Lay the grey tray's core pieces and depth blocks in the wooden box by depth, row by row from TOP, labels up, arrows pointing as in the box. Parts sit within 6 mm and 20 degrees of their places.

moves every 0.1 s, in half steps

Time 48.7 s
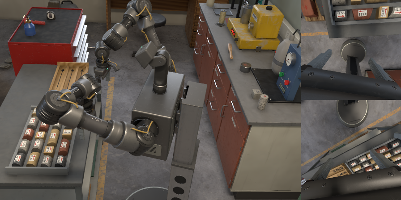C537 R450750599500600500476500403110e492659646 L437773537500600500524500597110e421691479

hold
R500496500 L500496500
R500488500e500488500 L500488500e500488500
R500476500e498476501 L500476500e500476500
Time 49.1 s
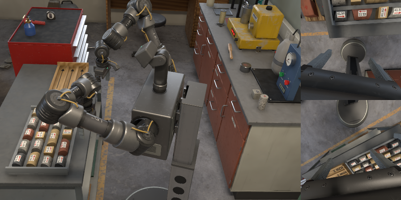C537 R450749599500600500476500403110e493658646 L437771537500600500524500597110e421690479

R500466500e498462501 L502464499e498464501
R502456499e500456500 L502456499e500456500
R502446499e504452501 L500446500e504448499
R500442500e506452500 L500444500e505448496
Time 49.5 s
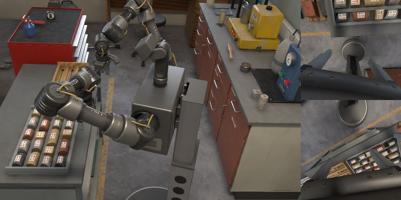C537 R450739599500600500476500403110e493649646 L437762537500600500524500597110e421681479

R500450500e504454499 L500450500e502454499
R500454500e502454499 L500454500e500456500
R500456500e500456500 L500456500e500456500
R500458500e498456501 L500458500e500456500
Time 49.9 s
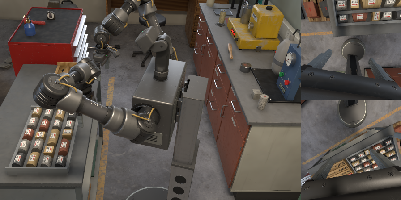C537 R450729599500600500476500403110e494640646 L437752537500600500524500597110e421672479

R500458500e498456501 L500456500e498456501
R500456500e500456500 L500456500e498456501
R500454500e502456499 L500454500e500456500
R500458500e500456500 L500458500e500458500
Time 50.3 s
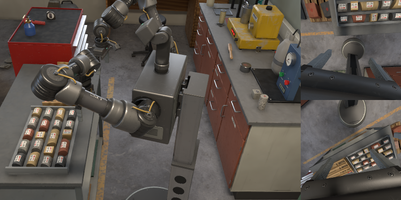C537 R450721599500600500476500403110e493631646 L437743537500600500524500597110e421663479

R502458499e498458501 L500458500e498458501
R500456500e500456500 L500458500e500456500
R500454500e502456499 L500456500e500454500
R500456500e500456500 L502456499e500456500
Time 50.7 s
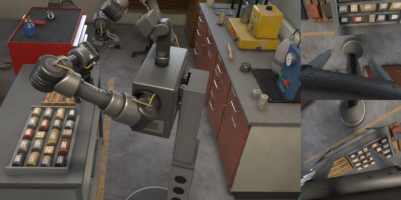C537 R450712599500600500476500403110e493622646 L437734537500600500524500597110e421654479

R502456499e500456500 L502456499e500456500
R500458500e498456501 L500456500e498458501
R500462500e496458501 L500462500e497460503
R500474500e492464500 L500474500e495468504
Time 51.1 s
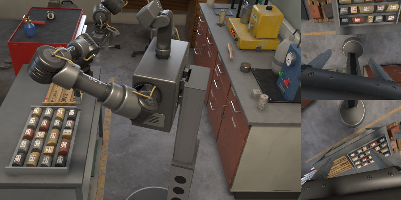C537 R450703599500600500476500403110e493613646 L437726537500600500524500597110e421645479

R500486500e494480502 L500486500
Re498494501
hold
hold
hold
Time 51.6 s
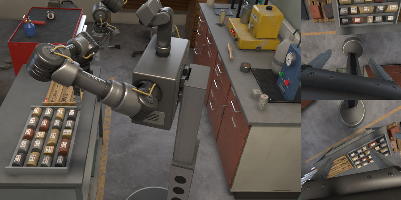C537 R450703599500600500476500403110e492611646 L437725537500600500524500597110e421643479

hold
B500500497
L500500500 B500500490
B500500480
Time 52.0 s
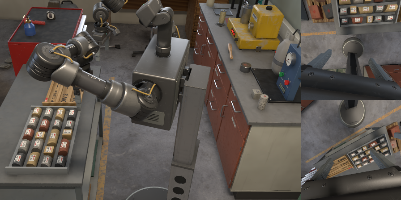C537 R450702600500600500475500403110e493611647 L437725538500600500525500597110e420643480

R501500504 L501500504 B500500469
B500500459
B500500450
B500500443
